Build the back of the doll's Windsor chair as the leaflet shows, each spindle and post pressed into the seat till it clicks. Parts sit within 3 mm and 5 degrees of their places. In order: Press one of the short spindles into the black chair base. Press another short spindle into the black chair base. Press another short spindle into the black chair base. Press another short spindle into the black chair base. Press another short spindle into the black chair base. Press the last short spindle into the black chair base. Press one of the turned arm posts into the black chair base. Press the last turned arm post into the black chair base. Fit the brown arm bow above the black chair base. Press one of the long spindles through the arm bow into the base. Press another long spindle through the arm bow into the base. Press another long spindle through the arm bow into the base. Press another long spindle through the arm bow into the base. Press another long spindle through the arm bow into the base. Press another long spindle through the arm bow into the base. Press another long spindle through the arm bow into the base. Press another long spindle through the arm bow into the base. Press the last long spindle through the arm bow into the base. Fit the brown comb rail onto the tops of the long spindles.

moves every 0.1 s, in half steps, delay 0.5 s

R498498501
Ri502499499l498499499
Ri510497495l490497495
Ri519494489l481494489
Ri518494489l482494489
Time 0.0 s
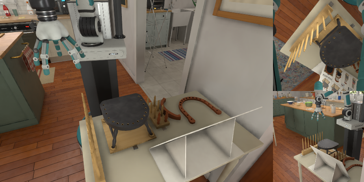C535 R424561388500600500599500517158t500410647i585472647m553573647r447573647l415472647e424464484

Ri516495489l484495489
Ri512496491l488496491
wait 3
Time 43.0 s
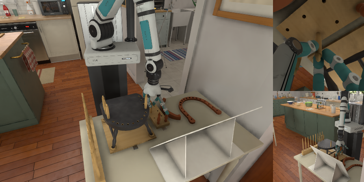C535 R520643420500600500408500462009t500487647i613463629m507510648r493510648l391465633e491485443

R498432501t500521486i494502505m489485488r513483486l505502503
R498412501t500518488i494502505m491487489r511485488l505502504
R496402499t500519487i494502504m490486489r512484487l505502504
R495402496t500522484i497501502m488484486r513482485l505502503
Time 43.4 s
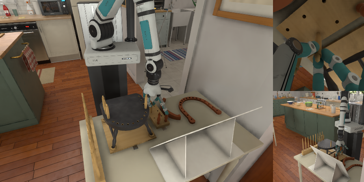C535 R520642420500600500408500462005t500489645i608465633m506508646r493509646l395466636e490484444

R491404489t500524482m486482484r515480483l501500500
R481410478t500525481i497501502m486481483r515479481
R466434459l502500501
R456460444499502502500l504501502
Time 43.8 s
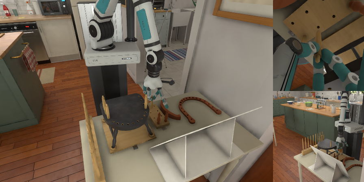C535 R520626420500600500408500462006t500489645i601467639m506508646r493509646l400468640e478473453

R458478442
R466486453499500502500l503501502
R475498470l503501502
R484508483t500520486m488485488r512483486l503501502
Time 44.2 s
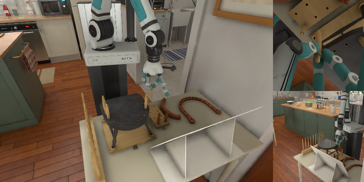C535 R517606416501600500408500462005t500489645i598468641m506508646r494509646l402468641e465467461

Rt500518488m490487490r511485488l501501500
R496502499498500501500
hold
Rl502500501
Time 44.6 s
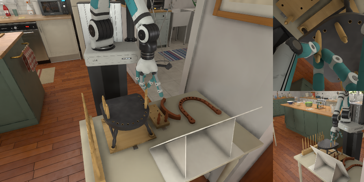C535 R509602405500600500407500462005t500489645i596469642m506508646r494509646l407470644e462467459

hold
R498508501504500501500
R496516499505500504500
R497518497
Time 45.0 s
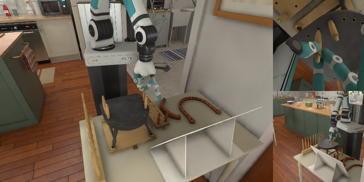C535 R508603403499600499407499462006t500489645i596469642m506508646r493509646l409471644e463467458

R498516499
R498516501
R498516501
R498516501
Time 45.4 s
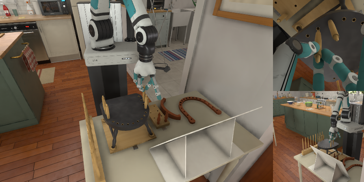C535 R507605403498600501407498462006t500489645i596469642m506508646r493509646l411471645e465468456

R498516501
R498514501
R497514503m488486488r512483486
R497516503t500521485m487484486r513481484
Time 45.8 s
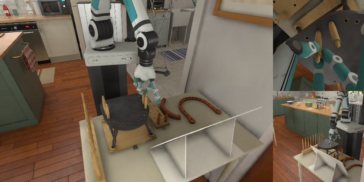C535 R507609403497600501407498462006t500489645i596469642m506508646r493509646l411471645e467469454

R496514501t500524483m486483485r515479483
R496502501502500501500t500525480m486481483r515480482
R495490503t500525481
R496490501
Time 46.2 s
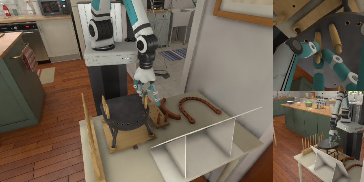C535 R507611403497600501407498462006t500489645i596469642m506508646r493509646l411471645e468470452

Rt500523483m487483485r514481484
Rt500525480m486481483r515480482
hold
Rt500520486m489485488r512484487
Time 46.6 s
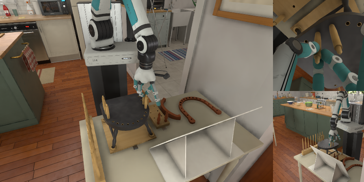C535 R508611403497600501407498462005t500489645i596469642m505508645r493509646l411471645e468470452

R498494501t500507496m496495496r504494496
R498496501t500499500m500501500r500501500
Rm500501500r500501500
R498498501m500501500r500501500
Rt500500499m500501499r500501499
Rt500498499m502502499r498502499
Rt500497499m502503499r498503499
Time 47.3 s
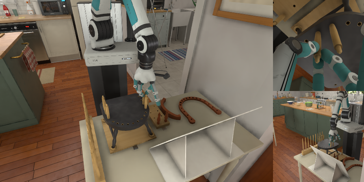C535 R507611403497600502407498462008t500487646i596469642m506508646r493510646l411471645e468470452

Rt500497499r498502500
R498494501t500498501i505499497m502503501r498502501l493498496
R498480501497500497500i509497494r499502501l487496492
R497460503495500495500m502502501l485495491
R496434505497500495500i511497491m501502501l486495490
R499424512t500499500l489496491
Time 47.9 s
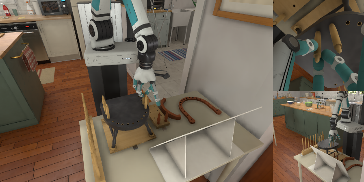C535 R507611403497600502407498462014t500484645i596469642m508511645r491512645l411471645e468470452

R509460536i507498494l492498493
R516510559
R519548566i504498496
R517566563
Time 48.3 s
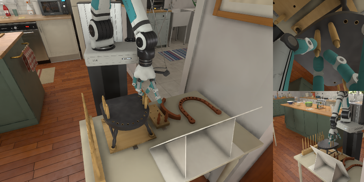C535 R507606403499600500407499462018t500482646i603466638m510513646r490514646l400467639e465468456

R516572561i502499498
R515572558
R512572553
R510570545
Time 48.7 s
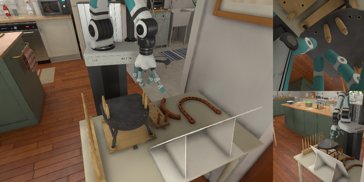C535 R509599410500600499407500462020t500482646i610465632m510514646r490514646l389464630e460465464

R508562531
R503552520
R499538510
R499524504
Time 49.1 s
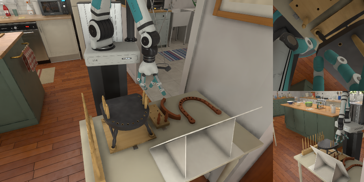C535 R514617425499600499407499462020t500481646i613463629m510514646r490514646l388464630e472469459

R498510501
R498502501
hold
hold
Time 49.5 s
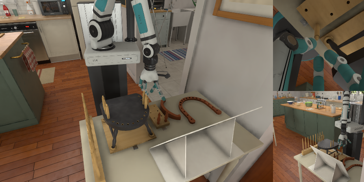C535 R515630431499600500407499462020t500481646i613463629m510514646r490514646l388464630e482474454

R498512499
R498528499
R498536499
R500538500t500501500m500499500r500499500
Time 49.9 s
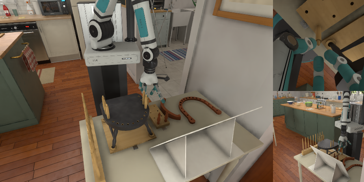C535 R516632431500600500407500462020t500481646i613463629m510514646r490514646l388464630e483475454

R498530501t500504500m498497500r502496500
R498518501
R498508501t500504500m497496500r503496500
Rt500504500m497496500r503496500
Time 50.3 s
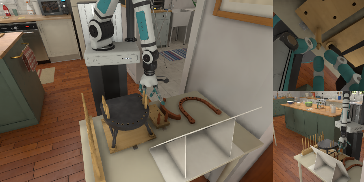C535 R515637431500600500407500462020t500481646i613463629m510514646r490514646l388464630e486477452

Rt500504500m497496500r503496500
Rt500501500m497496500r503496500
Rt500509494i499501501m494493494r506493494l501500501
Rt500520486i496501504m489485487r511485487l505501504
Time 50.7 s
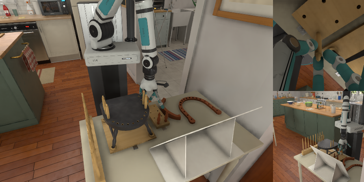C535 R516643431500600500407500462013t500485646i613463629m509512646r491511646l388464630e491482448

R498496499t500528479i493502506m485480481r515480481l506502505
R498480499t500526480l506502505
R498458501i494502505m486481483r514482483l506502505
R498430501t500525481i494502505l506502505
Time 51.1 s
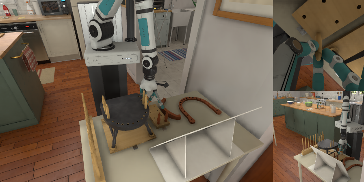C535 R516643431500600500407500462008t500487647i613463630m507509647r493508647l388464630e491482448

R498410501i494502505l506502504
R496400499t500522484i494502504m487482485r513483486l506502504
R493400496t500524482i497501502m486480483r514481484l507502504
R490402485l507502504
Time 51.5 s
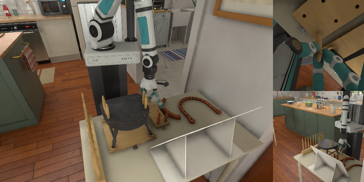C535 R516638431500600500407500462005t500489645i606465635m506509646r494508646l395466635e488479450

R482410470i497501502r514481483l507502504
R471438448l506502503
R462464431
R463480433
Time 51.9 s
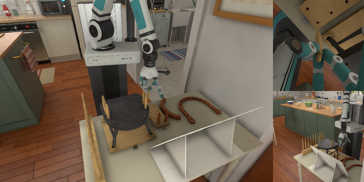C535 R515617431500600499407500462005t500489645i599468641m506509646r494508646l402468640e470468462

R469488448499500504500
R479500465
R487508480
R492508491t500520486m488484486r512485487l502501501
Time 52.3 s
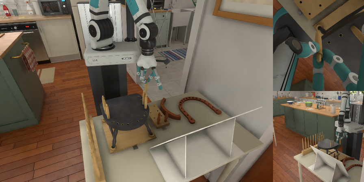C535 R509603420501600500407500462005t500489645i597468642m506509646r494508646l409470644e459465467

Rt500517489m490486489r510487490
hold
hold
R498506501496500499500
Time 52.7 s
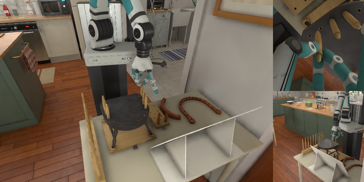C535 R505603411499600500407499462005t500489645i596469642m506509646r494508646l410471645e459465464

R498514501
R498516501498500499500
R498516501
R498518501
R498516501
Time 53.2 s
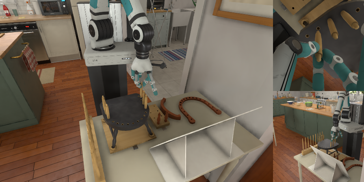C535 R504603411499600499407499462006t500489645i596469642m507509646r494508646l412471645e460465463

R498516501
R498516501
R498514499
R498512501
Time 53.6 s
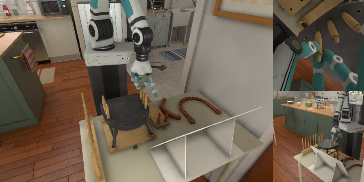C535 R504607411499600498407498462006t500489645i596469642m507509646r494508646l412471645e462466461

R498514501t500520486m489483486r512485487l499500500
Rt500522484m487481484r514484485
R498500501t500525481m486480483r514481483
R498490501
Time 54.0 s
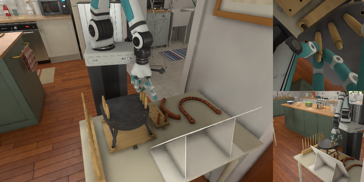C535 R504611411499600497407498462006t500489645i596469642m506509646r494508646l412471645e464467459

R498488499
Rt500522484m487482485r513483485l501500500
Rt500525481m485480482r514481483
hold
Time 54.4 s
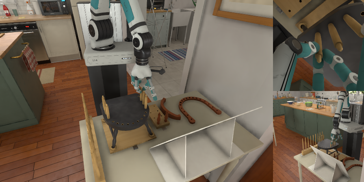C535 R504611411499600497407498462005t500489645i596469642m507509645r494508645l411471645e464467459

Rt500519487m489484488r511485488
R498492501t500507496m496494496r504495496
R498496501t500499500m501500500r500501500
Rm501500500
Rt500500499m501501499r500500499
Rt500500499m500501499r500500499
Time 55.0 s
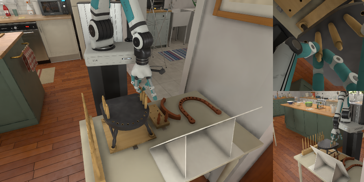C535 R504611411499600498407498462006t500489645i596469642m507509646r493508646l412471645e464467459

Rt500498499m501502499r499502499
Rt500497499m502503500r498503499
R498496501t500497500
R498478501502500499500t500498501i506498496r498503501l491497495
R498454501505500497500t500498502i509497494m501502501r498503502l487496493
R504428499i509497494l487496492
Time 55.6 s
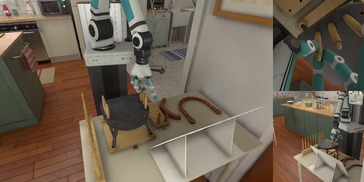C535 R504610411499600497407498462011t500486645i596469642m508511646r492510646l412471645e463467459

R516420496t500499501i506498495m501502501l487496491
R545462490t500499500i505499496r500501500l489496492
R571516483i507498494l492497494
R583550480i507498494l494498495
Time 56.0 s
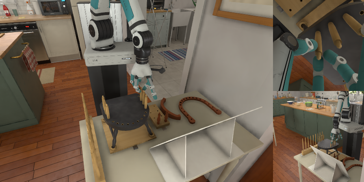C535 R504607411500600499407499462017t500483645i599468641m510514646r490513645l408470643e460466462

R578562481
R576566482
R573568484
R563572485
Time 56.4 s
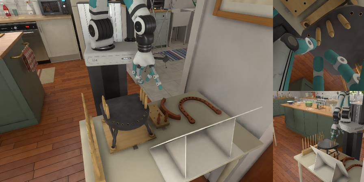C535 R511596410500600499407500462021t500482646i607465634m511515647r489515647l392465633e462466463

R551576488
R533570493
R518560497
R504544499
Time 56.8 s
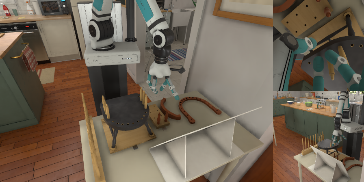C535 R527608406499600500407499462021t500481646i612464630m511515647r489515647l388464630e475472453

R500530500
R498514501
hold
hold
